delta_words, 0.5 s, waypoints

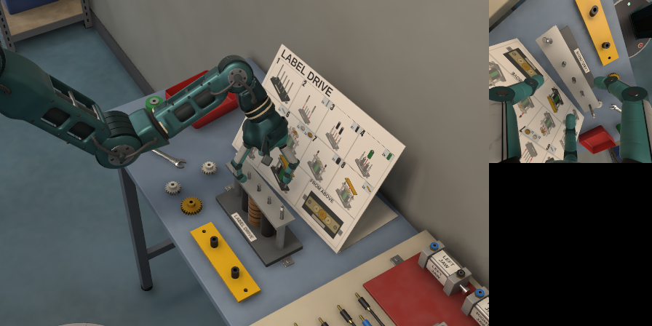R 46 1072 973, -1 100 0, -87 -1 49, 88, tips 0 -56 153, 43 25 152, -44 25 153. Base. Camera 1263, 0 74 68, 100 -1 0

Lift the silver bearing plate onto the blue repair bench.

R right 2 down 11 tipaway 0 close 2t500505500i501501500m500500500 B500500500
